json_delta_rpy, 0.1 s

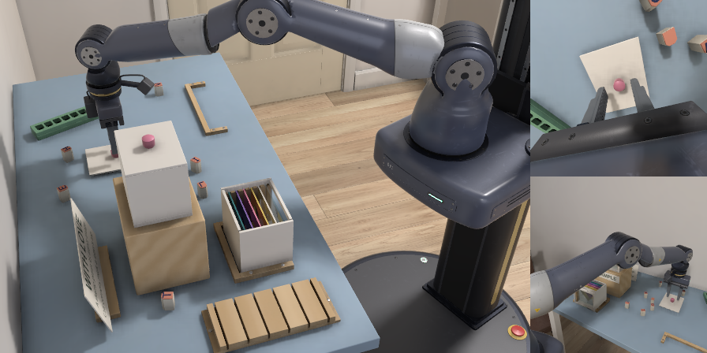R 560 -467 48, 0 0 -100, 32 95 0, 40. Camera 974 644 862, -46 -63 -62, -80 59 -1

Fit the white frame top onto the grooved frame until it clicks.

{"arm": {"position": {"x": 0.0, "y": -0.3, "z": -7.8}, "grip": 0.32}}
